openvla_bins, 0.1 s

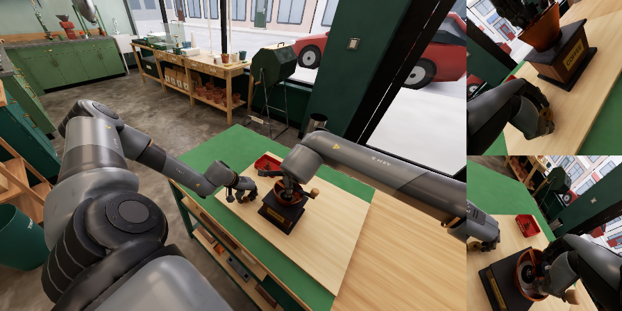R 195 108 597, 14 78 61, 29 -62 73, 42, tips 17 18 124, 26 75 125, 6 76 125, -13 40 67. L 53 183 731, 1 75 66, -91 28 -31, 29, tips 17 -24 124, 26 -69 125, 6 -69 125, -13 -41 66. Camera 1470, 0 -75 -66

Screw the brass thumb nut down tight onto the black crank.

128 128 128 128 128 128 111 128 128 128 128 128 128 128 128 128 128 128 128 128 128 128 128 128 128 22 129 123 126 127 130 127 128 130 127 128 128 126
